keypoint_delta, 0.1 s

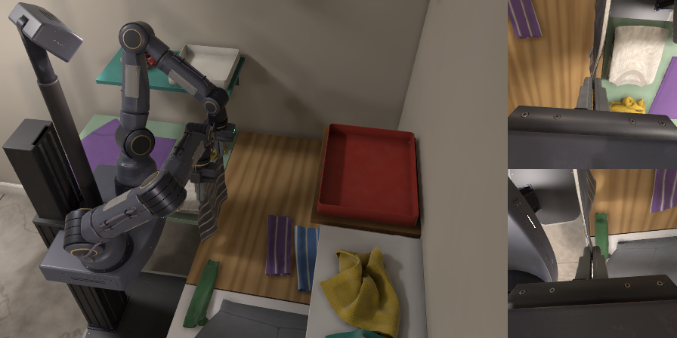R -193 1113 1019, -4 98 -20, 98 0 -22, 2. L -142 1126 1243, 0 100 0, -97 0 22, 3. Base. Camera 2154, -1 70 72, 100 2 0

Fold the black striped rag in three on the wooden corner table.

R500500500495500501504500499 L500500500495500502504500500 B500500500
